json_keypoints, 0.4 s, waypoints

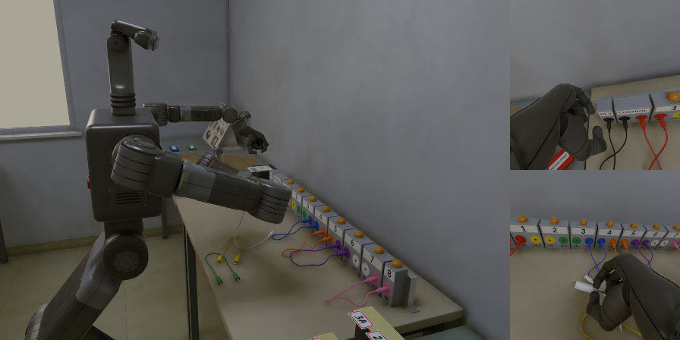R 367 100 130, 19 43 -88, 92 -40 0, 0, tips 17 36 106, 20 53 108, 6 45 63, -10 43 56, -22 41 51. L 552 481 194, 11 -30 -95, -94 -34 0, 12, tips 17 -28 107, 18 -66 107, 6 -44 74, -10 -40 66, -21 -39 60. Base. Camera -9 -1104 652, 31 90 -30, 95 -32 1
{"right": {"points": [344.5, 48.7, 236.2, 357.9, 104.4, 130.3, 376.2, 96.3, 130.3], "thumb": [17.4, 36.5, 105.8], "index": [19.8, 53.3, 107.6], "middle": [6.4, 44.6, 63.0], "ring": [-10.0, 42.8, 56.3], "little": [-21.8, 41.5, 51.1]}, "left": {"points": [539.4, 517.3, 307.5, 537.4, 475.9, 193.8, 567.3, 486.9, 193.7], "thumb": [17.4, -28.0, 106.7], "index": [17.8, -66.0, 107.3], "middle": [6.4, -43.7, 74.3], "ring": [-9.8, -40.2, 66.1], "little": [-21.4, -39.0, 59.6]}, "base": [0.0, 0.0, 0.000]}

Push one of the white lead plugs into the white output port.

{"right": {"points": [322.9, 2.1, 349.3, 336.3, 57.4, 243.2, 354.6, 49.4, 243.2], "thumb": [18.4, 45.0, 101.9], "index": [20.6, 44.8, 103.1], "middle": [6.3, 44.6, 62.9], "ring": [-10.2, 42.4, 55.8], "little": [-21.1, 40.6, 51.8]}, "left": {"points": [539.3, 517.6, 306.9, 537.1, 476.2, 193.2, 567.2, 487.2, 193.1], "thumb": [17.5, -28.3, 106.7], "index": [17.8, -65.9, 107.3], "middle": [5.7, -43.7, 74.2], "ring": [-9.9, -40.3, 65.6], "little": [-21.2, -39.0, 59.7]}, "base": [0.2, 0.0, 0.000]}
